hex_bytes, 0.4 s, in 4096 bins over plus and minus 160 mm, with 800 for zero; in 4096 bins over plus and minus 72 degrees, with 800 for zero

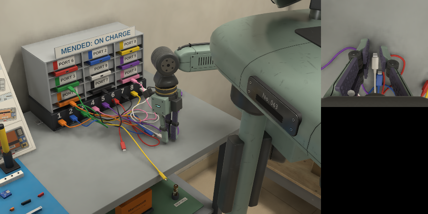R 40 714 1009, 7 100 -6, -60 -1 -80, 18. Base. Camera 737, 1 52 85, 100 -2 0

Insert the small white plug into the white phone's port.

6D27FC7E5800800800D96800800800
